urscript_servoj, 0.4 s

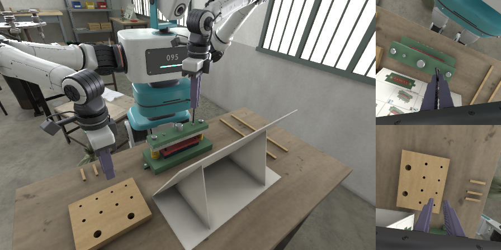R joints 127 61 -125 113 -75 82 126, 410 -309 108, 0 -1 -100, -99 -17 0, 25. L joints 145 12 -115 110 141 -69 115, 315 15 210, 0 0 -100, -63 77 0, 4. Torso joints 310. Base. Camera 836 -284 539, -72 38 -58, 44 90 4
servoj([2.2149, 1.0723, -2.1813, 1.9750, -1.3163, 1.4380, 2.1921]) # right
rq_move(204) # right
servoj([2.5340, 0.2151, -2.0034, 1.9275, 2.4554, -1.2051, 2.0082]) # left
rq_move(247) # left
set_torso([0.310])
set_base([0.000, 0.000, 0.0000])

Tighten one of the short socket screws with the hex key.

servoj([2.4292, 0.2487, -1.9197, 1.9382, 2.3505, -1.2532, 1.7658]) # left
rq_move(255) # left
set_base([0.000, 0.000, 0.0001])
